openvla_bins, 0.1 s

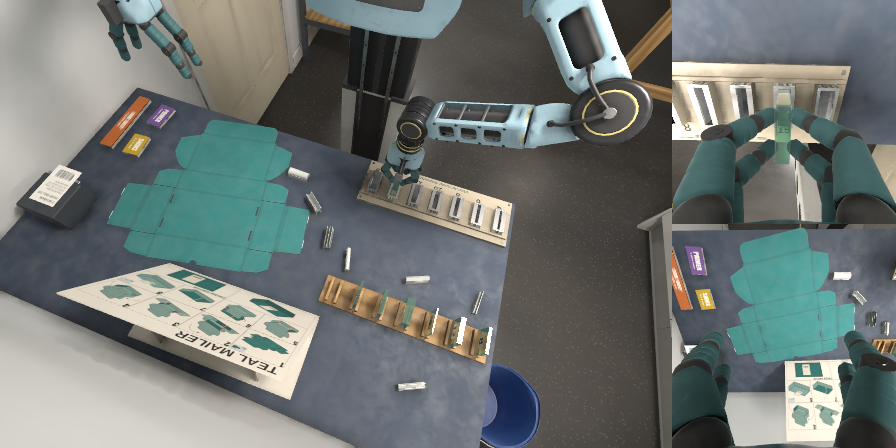R -332 -315 612, -2 43 90, 94 32 -14, 112, tips 19 -66 131, 19 66 131, -19 66 131, -19 -66 131. L 170 -131 871, 2 38 92, -94 -31 14, 9, tips 19 12 130, 19 -13 131, -19 -14 131, -19 11 131. Base. Camera 830, 2 -43 -90

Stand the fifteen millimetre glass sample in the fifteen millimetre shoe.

128 128 128 128 128 128 255 128 128 128 128 128 128 128 128 128 128 128 128 128 128 131 124 127 128 0 128 128 128 128 128 128 128 128 128 128 128 128 128 128 128
